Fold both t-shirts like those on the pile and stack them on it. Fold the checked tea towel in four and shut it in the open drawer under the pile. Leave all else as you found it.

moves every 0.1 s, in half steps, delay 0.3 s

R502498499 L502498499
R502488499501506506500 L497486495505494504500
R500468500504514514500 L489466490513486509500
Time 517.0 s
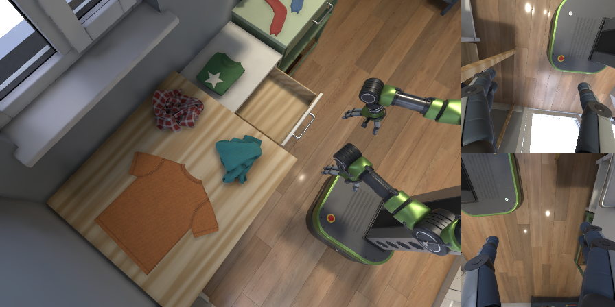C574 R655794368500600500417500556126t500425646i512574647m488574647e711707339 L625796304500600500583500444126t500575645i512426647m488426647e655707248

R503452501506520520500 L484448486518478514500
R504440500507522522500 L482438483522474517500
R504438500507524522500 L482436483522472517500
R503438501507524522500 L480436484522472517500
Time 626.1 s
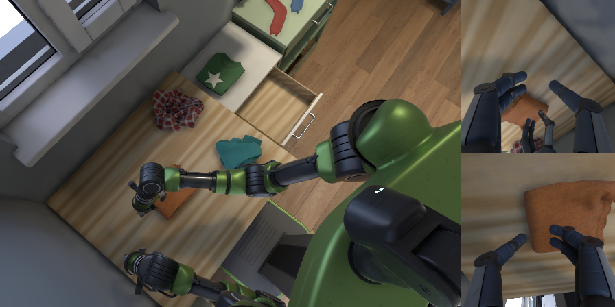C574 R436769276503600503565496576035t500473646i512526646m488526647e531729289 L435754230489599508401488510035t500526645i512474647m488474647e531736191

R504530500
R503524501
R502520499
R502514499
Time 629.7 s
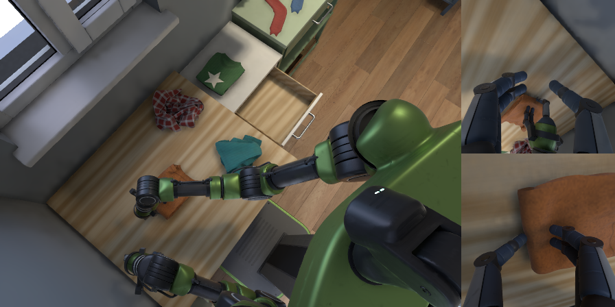C574 R435784276512598514563481575035t500473646i512526646m488526647e526726287 L435754230489599508401488510035t500526645i512474647m488474647e531736191

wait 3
Ri500498500m500500501
Rt500505499i500494499m500496499
R507506503t500512497i500490497m500491498
R508506505t500521493i500483495m500484495
Rt500524490i500480493m500480494
R507504503t500519491i500482494m500482494
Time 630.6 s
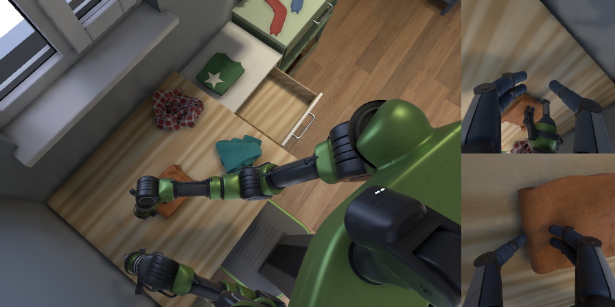C574 R436784276512598514563481575034t500474645i512525647m488525647e526726287 L435754230489599508401488510035t500526645i512474647m488474647e531736191

Rt500512495i500487496m500486496
R507504503t500508498i500490498m500489498
R507504503t500509497i500489497m500489497
R507504503t500511496i500488496m500487496
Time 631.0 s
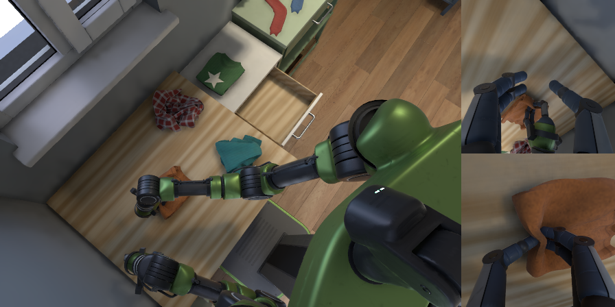C574 R436785277512598514563481575003t500492639i512511643m488513643e527727287 L435754230489599508401488510035t500526645i512474647m488474647e531736191

R507506503t500513494i500487495m500487495
R508506505t500514494i500487495m500486495
Rt500515493i500486494
R508504505
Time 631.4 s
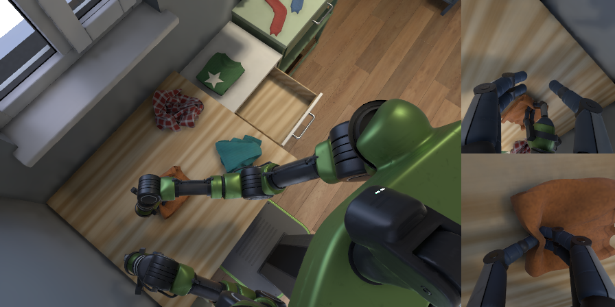C574 R437784277512598514563481575001t500492640i512509644m488511644e527727287 L435754230489599508401488510035t500526645i512474647m488474647e531736191

R508504505i500486494m500486494
R508506505
R508506505
Rt500516492
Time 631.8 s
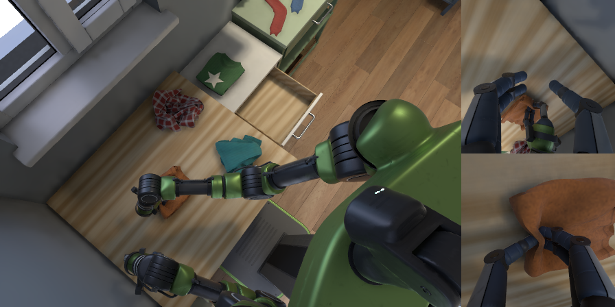C574 R437784278512598514563482575000t500492641i512509644m488510644e528727287 L435754230489599508401488510035t500526645i512474647m488474647e531736191

Rm500486494
R507506503
hold
hold
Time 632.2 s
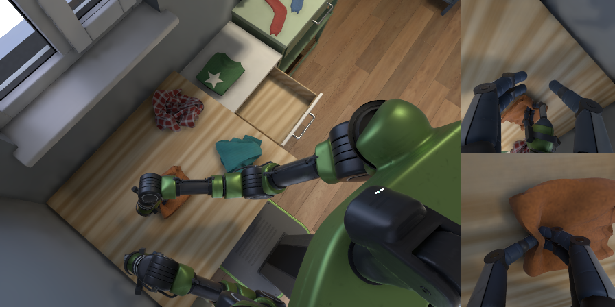C574 R437784278512598514563482575000t500492641i512509644m488510644e528727287 L435754230489599508401488510035t500526645i512474647m488474647e531736191

R503498501
R505492504502500499500
R508486505503500498500
R511476507i500485493
R513466509503500498500
R512458511503500498500
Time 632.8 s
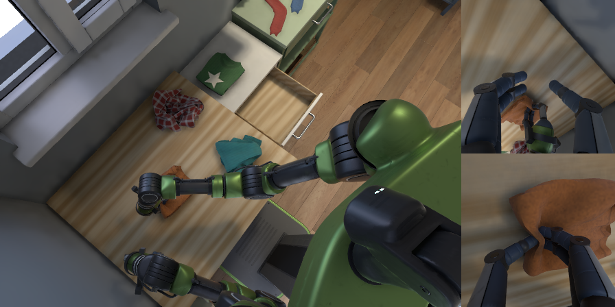C574 R437783278512598515563481575000t500493641i512509644m488510644e528727287 L435754230489599508401488510035t500526645i512474647m488474647e531736191

R512454511505500497500
R513452513
R515450517505500497500
R518448522504500495500
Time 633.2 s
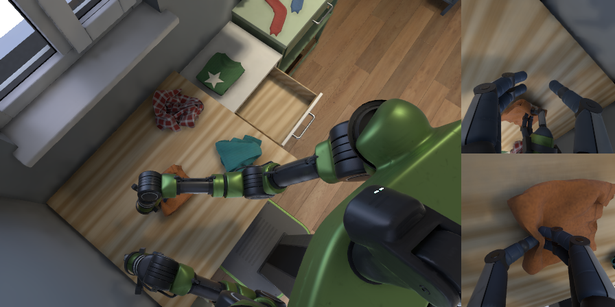C574 R439778280514598517563479575000t500493641i512509644m488510644e529728288 L435754230489599508401488510035t500526645i512474647m488474647e531736191

R521448522504500495500
R523446526m500485494
R524448527503500498500
R524448530505500497500
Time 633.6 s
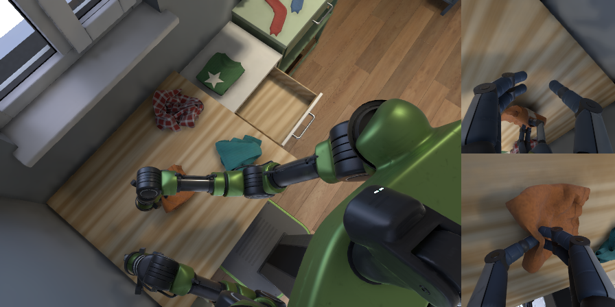C574 R442769283516597519562475574000t500493641i512509644m488510644e529728288 L435754230489599508401488510035t500526645i512474647m488474647e531736191

R525450532
R523452533504500495500t500516492
R525456532
R525458532
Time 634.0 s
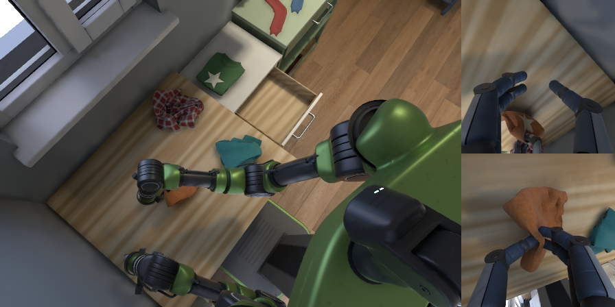C574 R446760288517596521562473574000t500493641i512509644m488509645e529728289 L435754230489599508401488510035t500526645i512474647m488474647e531736191

R525462532503500498500
R523466533m500485493
R521468529503500498500i500484493
R519472526
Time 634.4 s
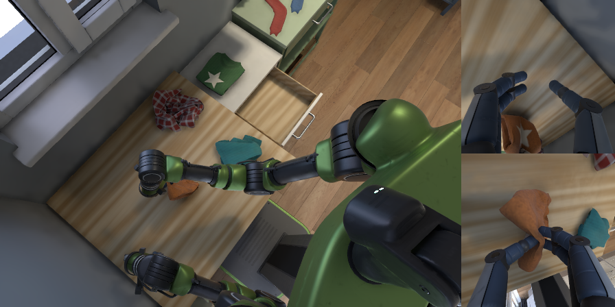C574 R450753294519596522561471573000t500493641i512509644m488510645e529728291 L435754230489599508401488510035t500526645i512474647m488474647e531736191

R517476523
R512484516
hold
R504498502502500499500t500517491
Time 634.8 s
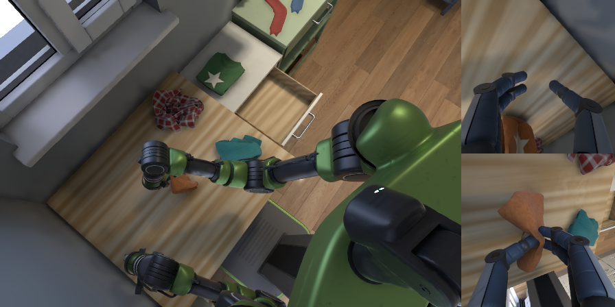C574 R453747299520595524561469573000t500493641i512508645m488510645e529728293 L435754230489599508401488510035t500526645i512474647m488474647e531736191

hold
hold
hold
hold
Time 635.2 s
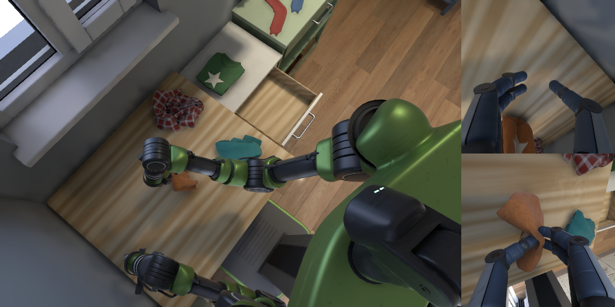C574 R454746300520595524561468573000t500493641i512508645m488510645e530728293 L435754230489599508401488510035t500526645i512474647m488474647e531736191

R502492499e500494500 L502492499e498494501
R502480499e500480500 L502480499e498482501
R502462499e500464500 L502462499e498464501
R504446500e498452501 L503448501e496454500
R504434500e494446501 L503434501e492450503
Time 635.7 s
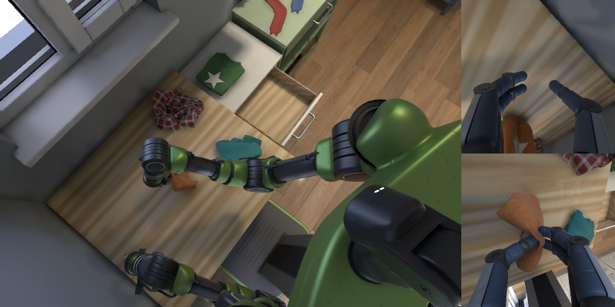C574 R454746300520595525561468573000t500493641i512508645m488510645e529728293 L435754230489599508401488510035t500526645i512474647m488474647e531735191

R503438501e496446500 L503438501e494450501
R503444501e498448501 L503444501e497450502
R503448501e498448501 L503448501e498450501
R503450501e500450500 L502450499e500450500
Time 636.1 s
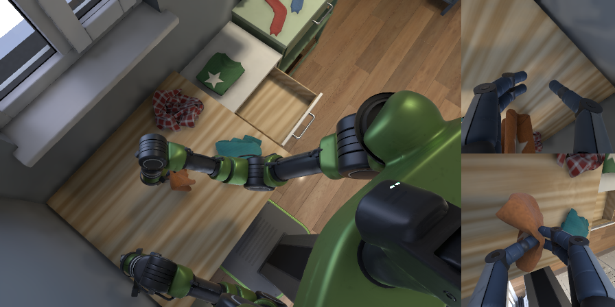C574 R454736300520595525561468573000t500493641i512508645m488510645e529721293 L435744230488599508401488510035t500526645i512474647m488474647e531729192

R502448499e498448501 L502448499e498450501
R502450499e500450500 L502450499e500450500
R502452499e500450500 L503452501e500450500
R503460501e504452500 L503460501e505448497
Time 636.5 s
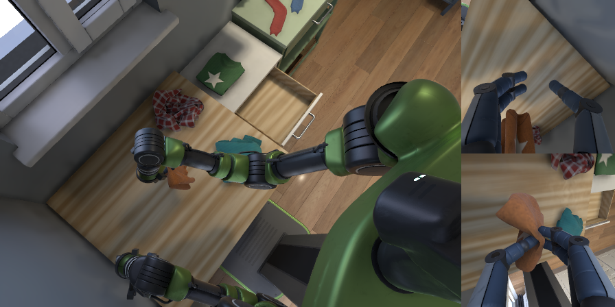C574 R454727300520595525561468573000t500493641i512508645m488510645e529712293 L435735230489599508401488510035t500526645i512474647m488474647e531720192

R503474501e506466501 L503474501e505460497
hold
hold
hold
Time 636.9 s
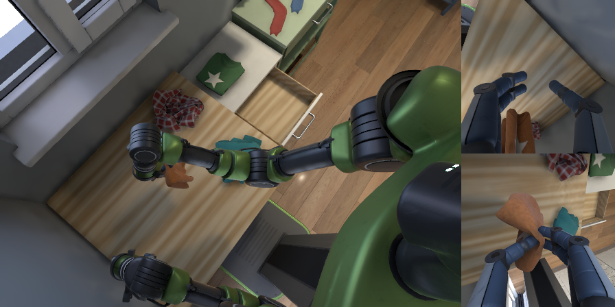C574 R454719300520595525561468573000t500493641i512508645m488510645e529703293 L435727230489599508401488510035t500526645i512474647m488474647e531711192

hold
hold
hold
hold
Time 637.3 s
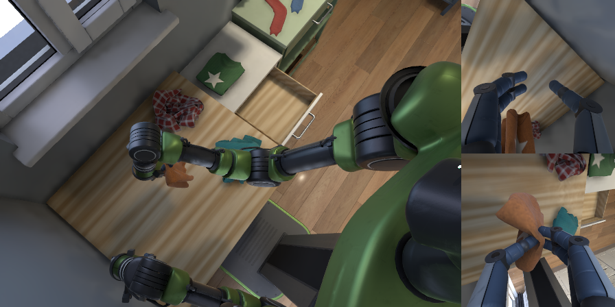C574 R454719300520595525561468573000t500493641i512508645m488510645e529701293 L435727230489599508401488510035t500526645i512474647m488474647e531708191

hold
hold
hold
hold
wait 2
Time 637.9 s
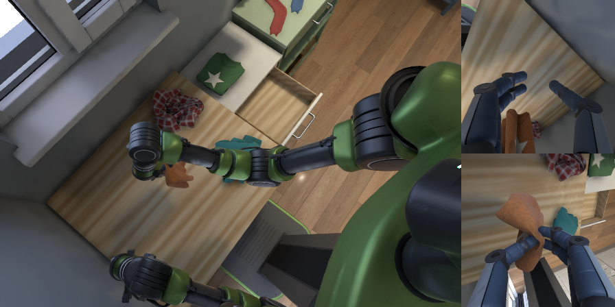C574 R454719300520595525561468573000t500493641i512508645m488510645e529701293 L435727230489599508401488510035t500526645i512474647m488474647e531708191

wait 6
R504498502
R503500512501492506500
R504502526504484510500
R505504535508478514500
R506502539511476514500
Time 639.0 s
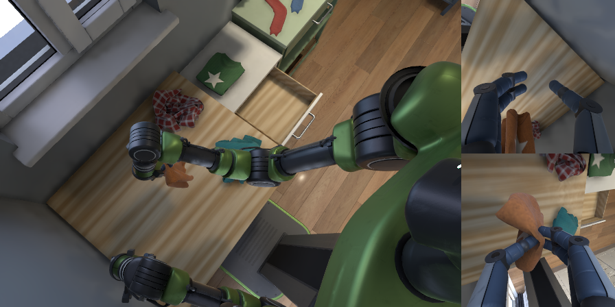C574 R454719300520595525561468573000t500493641i512508645m488510645e529701293 L435727230489599508401488510035t500526645i512474647m488474647e531708191

R507504538513474513500
R507502541513474513500
R507504541514474510500
R506502543514474508500
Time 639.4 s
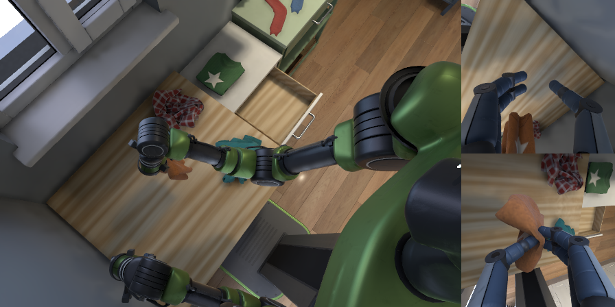C574 R454719307509595531553469579000t500493641i512508645m488510645e533702294 L435727230489599508401488510035t500526645i512474647m488474647e531708191

R508502542515472505500
R509500544517472504500
R509500544519474504500
R511500545522476505500
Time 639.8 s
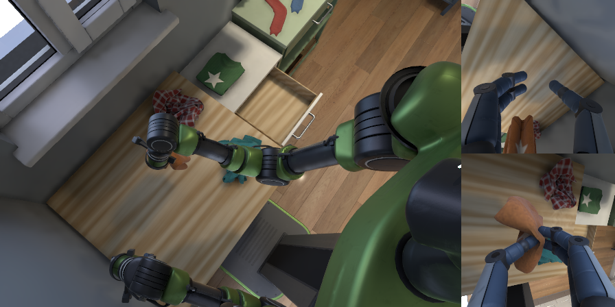C574 R455720314498592539542465584000t500493641i512508645m488509645e537704295 L435727230489599508401488510035t500526645i512474647m488474647e531708191

R513500546523476502500m500484493
R513498546522476501500
R511496547522476498500
R513498546524476497500
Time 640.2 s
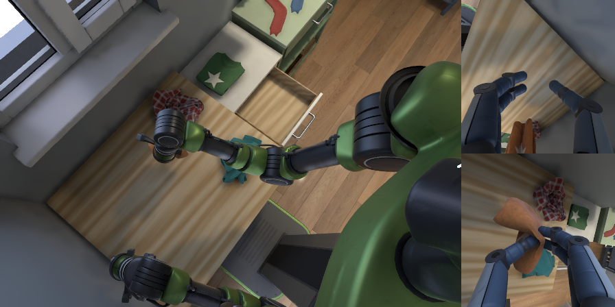C574 R456720322489587549529456585000t500493641i512508645m488509645e541706296 L435727230489599508401488510035t500526645i512474647m488474647e531708191

R512496549524476497500
R514496548525476498500
R515496550525476498500
R517498550524476497500
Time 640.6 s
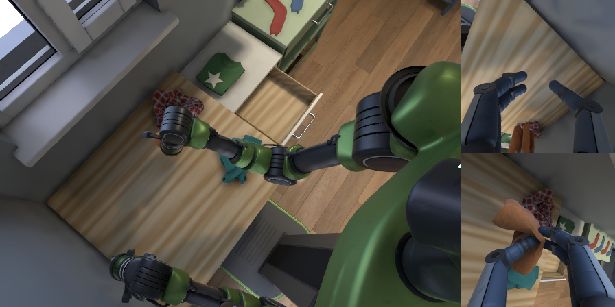C574 R457720331482579558516444581000t500493641i512508645m488509645e544707296 L435727230489599508401488510035t500526645i512474647m488474647e531708191

R518498552524474497500
R520498551524474497500
R520498551520472494500
R520498551516472492500
